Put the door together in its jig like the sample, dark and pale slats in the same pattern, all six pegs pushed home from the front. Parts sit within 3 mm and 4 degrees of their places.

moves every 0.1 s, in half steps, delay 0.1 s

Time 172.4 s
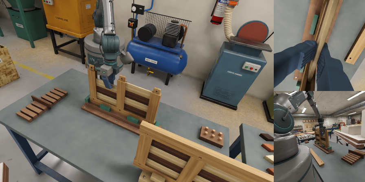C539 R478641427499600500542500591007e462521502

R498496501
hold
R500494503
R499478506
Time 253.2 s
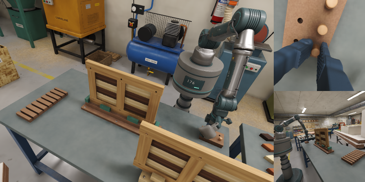C539 R622683389500600499458499409014e629535437

R467450501485498504500
R447452502477498506500
R437456505469498510500
R433456506466496510500
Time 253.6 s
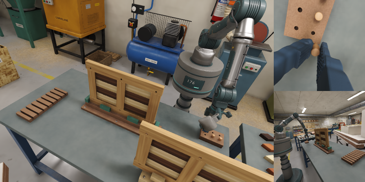C539 R614673389496599486459486410014e625525445

R432456509468496511500
R426454511466498512500
R425454515466500512500
R423450517466500512500
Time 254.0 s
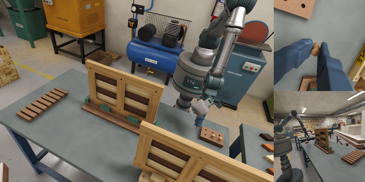C539 R600664391489592462463460416014e617518454

R424450518465500514500
R428448520466502515500
R431448520466502515500
R433446522467502517500
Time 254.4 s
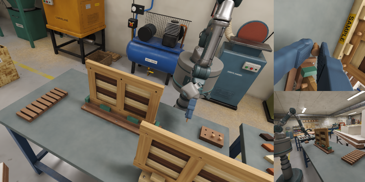C539 R586655394482580443467440427014e611515460

R434446523466502518500
R436442527466502518500
R438442528467504517500
R440442528467504517500
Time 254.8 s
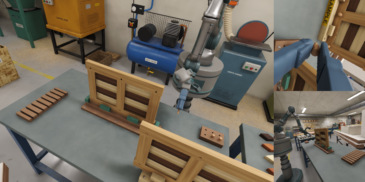C539 R572644399473561425475421445014e603513467

R443442529467504517500
R445442527466504518500
R447442523466504518500
R449446516466504518500
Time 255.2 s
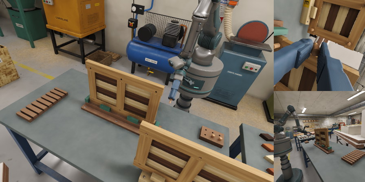C539 R559632405465538414484407466014e593515472

R451446512467504517500
R454448510467504517500
R458452509467504517500
R467464504473502514500
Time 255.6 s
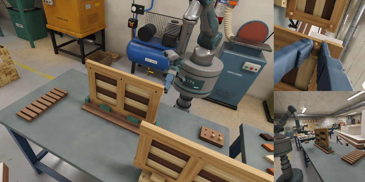C539 R548619408459509409496400492014e582521474

R476472499480502511500
R489484499
hold
hold
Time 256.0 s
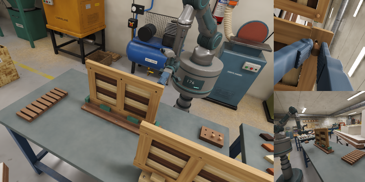C539 R543615408458496409502400504014e579524474

hold
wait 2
R506498501
hold
R506498501
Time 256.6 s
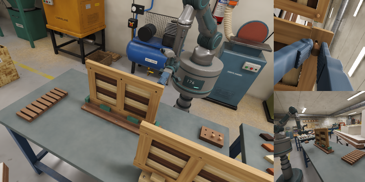C539 R543615408458496409502400503014e579524474

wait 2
R503496500
R500496497
R498496494500498500500
R498496491
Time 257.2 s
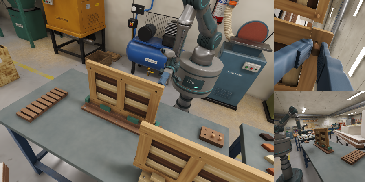C539 R543615407458496409502400504014e579524474

R499496493
R498496491
R498496491502500499500
R498496491504500499500
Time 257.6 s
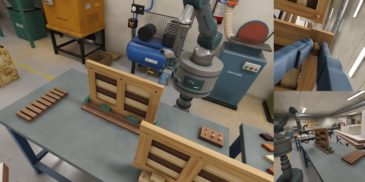C539 R542615406459496409502400503014e580524473

R500496490506500498500
R498496488
R498494488503500497500
R498494491504500499500
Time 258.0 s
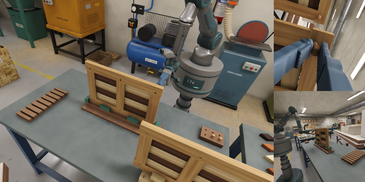C539 R541615403458500409500400500014e582522474

R498494491504500499500
R498496491
R497496490502500499500
R497498490
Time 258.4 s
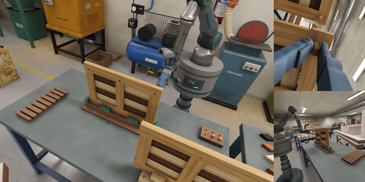C539 R540614401458503409499400497014e583521474

R497498490
R497498487
R497498487
R497498487
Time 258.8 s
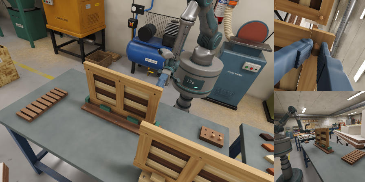C539 R539615399458504409499400497014e584521473

R498498488
R498498488
R497498487
R497498487
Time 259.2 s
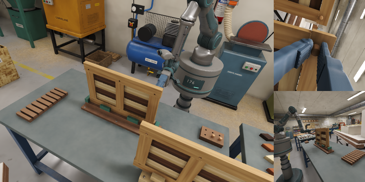C539 R538615397458504409499400497014e584522472

R497498487
R497498487
R496498485
R494498484
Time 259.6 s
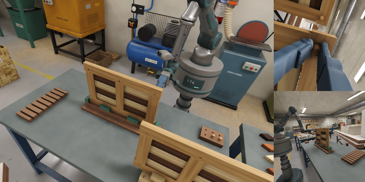C539 R537615396458504409499400496014e584522472

hold
hold
hold
R503496500
R507496512497500503500
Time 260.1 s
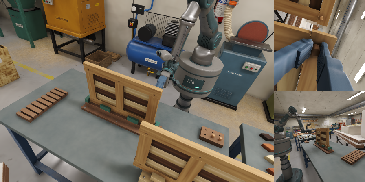C539 R537615395458504409498400496014e584522471

R510496518493500504500
R513496523491500505500
R513496523491500505500
R512496521493500504510
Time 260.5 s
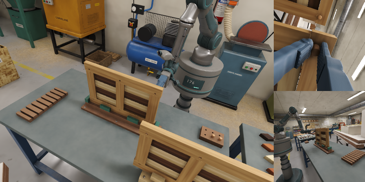C539 R538615398458500409500400500014e582523471

R509498514494500502506
hold
hold
R505496503
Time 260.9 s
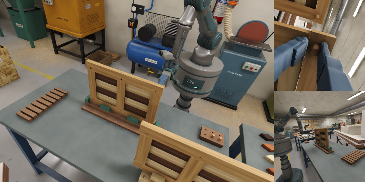C539 R540615401458495409502400504020e580525471

R510494515
R517494530
R524496545
R529500548504498499500
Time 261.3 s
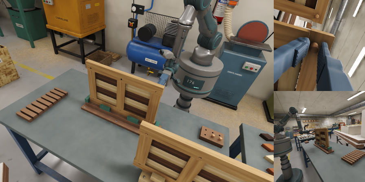C539 R542614405458495409502400504020e580524473

R537516529512496493500
R542536504521496488503
R551548486529496484500
R554552481533494483500
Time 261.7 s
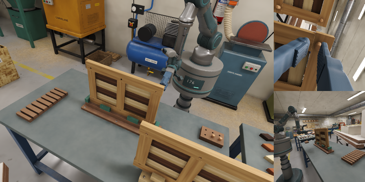C539 R549620409460508409496400493023e584520474

R557550479534494482500
R559550477534494482500
R562550475534496482500
R562550472534496482500
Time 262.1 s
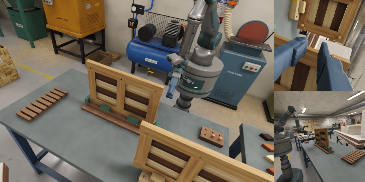C539 R561631404467535412484406469023e594515471

R565548469534496482500
R568548470536496484500
R571548470536496484500
R572546471536498484500
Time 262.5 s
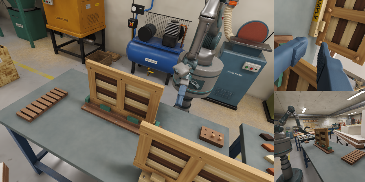C539 R575642398475559424475420446023e605512466

R575546475536498484500
R579544476536498484500
R580544478536498484500
R584544480535500486500
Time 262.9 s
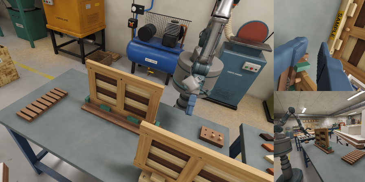C539 R590652392484579441467440427023e616513460

R586542481535500486500
R588540482535500486500
R578538485535500489500
R574536489531502490500
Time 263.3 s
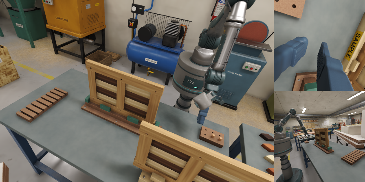C539 R606660388491592461462461416023e623517454

R573534491529502491500
R572532493529502491500
R566532495528502493500
R560532497525502492500
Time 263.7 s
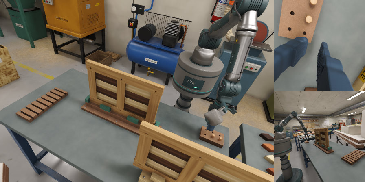C539 R621668385496599484459483410023e630524445

R544530500519502495500
R528526500513502497500
R513516503
hold
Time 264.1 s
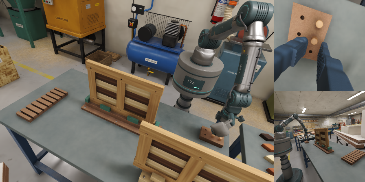C539 R631676384499600500457499410023e635533438

hold
hold
hold
hold
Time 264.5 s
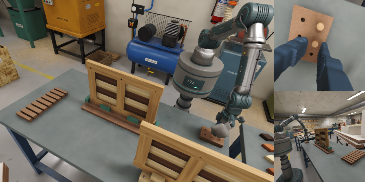C539 R632676384499600499457499410023e635533438

R497496503
R496496501
hold
hold
hold
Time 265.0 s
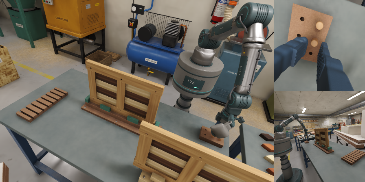C539 R631676384499600499457499410023e635533438

R499522506
R499544506
R501548507
R499534506
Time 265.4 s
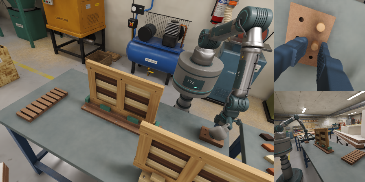C539 R631683384499600499457499410023e635538435

R501518507
hold
R500498503
R498498501500500500477
